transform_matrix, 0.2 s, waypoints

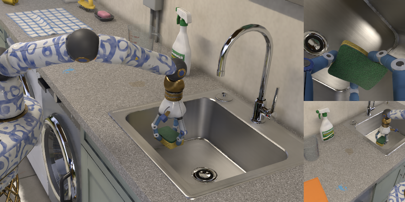R 220 -543 859, -1 0 -100, 57 82 -1, 60, tips 0 -41 147, 32 18 147, -32 18 147. Camera -1148 -833 1697, 86 23 -45, 28 -96 5
matrix: -0.821 0.571 -0.008 0.220 0.571 0.821 -0.002 -0.543 0.005 -0.006 -1.000 0.859; gripper: 0.060; thumb: 0.000 -0.041 0.147; index: 0.032 0.018 0.147; middle: -0.032 0.018 0.147

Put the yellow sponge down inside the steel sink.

matrix: -0.821 0.571 -0.007 0.220 0.571 0.821 -0.002 -0.543 0.005 -0.006 -1.000 0.839; gripper: 0.045; thumb: 0.000 -0.038 0.146; index: 0.027 0.015 0.146; middle: -0.027 0.015 0.146
